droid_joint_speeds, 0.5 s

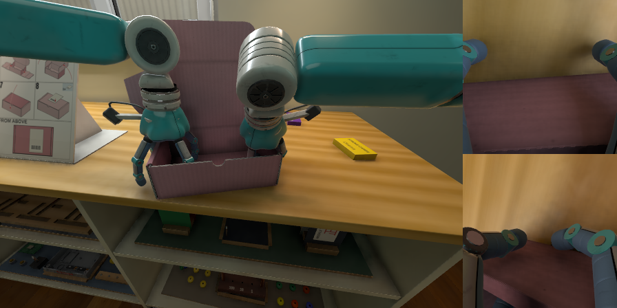R joints 67 25 -71 99 31 -95 -60, 512 -71 30, 57 -14 -81, -63 56 -54, 28, tips 0 -24 122, 22 0 122, 0 18 121, -19 0 122. L joints 74 36 -74 93 76 -87 -58, 462 126 17, 0 7 -100, 64 77 5, 115, tips 0 61 123, 62 0 123, 0 -67 123, -61 0 123. Torso joints 351. Base. Head 0 31. Camera 166 0 225, 86 0 -51, 0 -100 0

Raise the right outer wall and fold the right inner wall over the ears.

[0.01, -0.01, 0.00, 0.00, -0.01, 0.00, 0.01, 0.62, 0.000, -0.013, 0.002, 0.016, 0.000, 0.002, 0.000, 0.029, 0.004, -0.026, 0.000, 0.003, 0.00, 0.00, 0.00, 0.00, 0.00, 0.00, 0.00, 0.21, 0.000, 0.000, 0.000, 0.000, 0.000, 0.000, 0.000, 0.002, -0.001, -0.002, 0.000, -0.002, 0.000, 0.000, 0.000, 0.000, 0.00, 0.00]
